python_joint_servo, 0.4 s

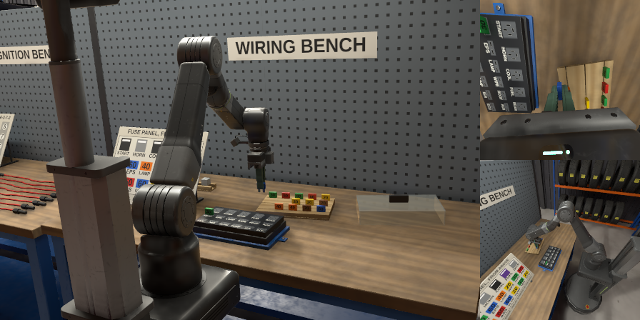R joints -10 48 73 0 58 93, 632 37 115, 1 -1 -100, 99 13 0, 8. Torso joints 541. Base. Camera -799 -688 659, 84 47 -27, 47 -88 -6
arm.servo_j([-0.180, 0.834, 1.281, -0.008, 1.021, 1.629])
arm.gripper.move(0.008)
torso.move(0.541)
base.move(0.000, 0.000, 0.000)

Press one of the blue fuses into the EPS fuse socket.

arm.servo_j([-0.296, 0.681, 1.573, -0.002, 0.881, 1.817])
arm.gripper.move(0.000)
